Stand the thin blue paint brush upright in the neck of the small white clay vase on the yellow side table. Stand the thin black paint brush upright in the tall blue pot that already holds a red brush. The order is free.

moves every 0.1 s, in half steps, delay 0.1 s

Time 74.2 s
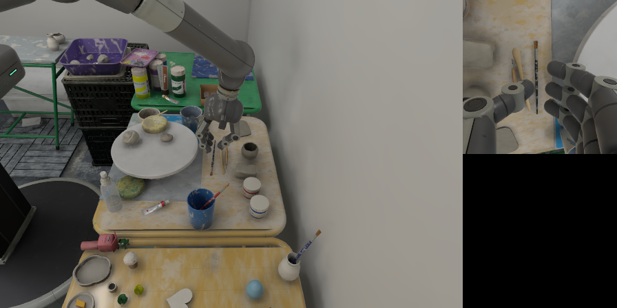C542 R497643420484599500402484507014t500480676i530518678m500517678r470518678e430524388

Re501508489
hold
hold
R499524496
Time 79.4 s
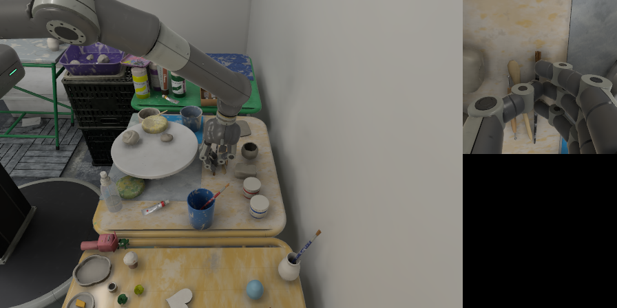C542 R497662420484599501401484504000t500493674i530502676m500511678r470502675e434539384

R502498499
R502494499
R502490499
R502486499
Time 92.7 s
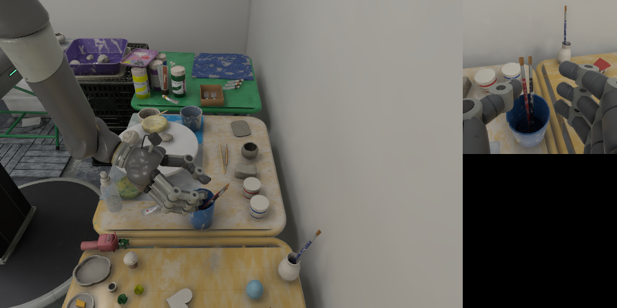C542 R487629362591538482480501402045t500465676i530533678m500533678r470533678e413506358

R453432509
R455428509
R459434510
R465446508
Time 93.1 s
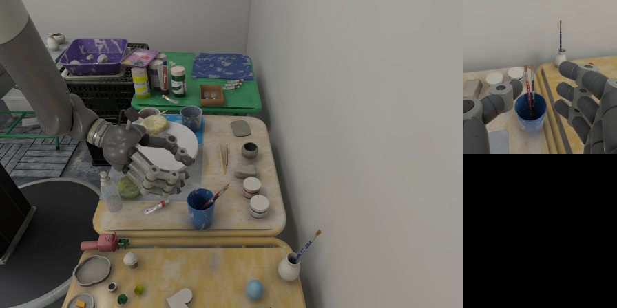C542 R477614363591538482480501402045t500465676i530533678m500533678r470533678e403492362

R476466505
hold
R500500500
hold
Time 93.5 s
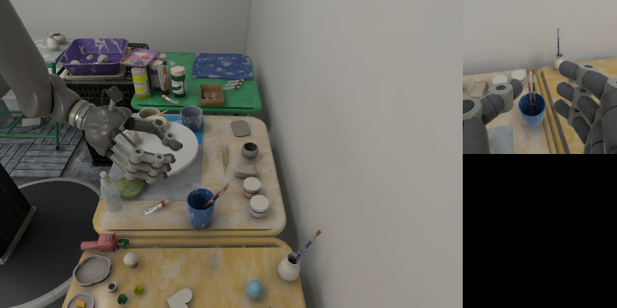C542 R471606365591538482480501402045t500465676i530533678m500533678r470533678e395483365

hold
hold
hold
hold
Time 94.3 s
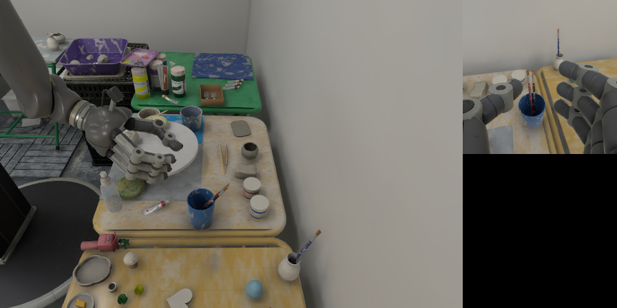C542 R471606365591538482480501402045t500465676i530533678m500533678r470533678e395483365

done
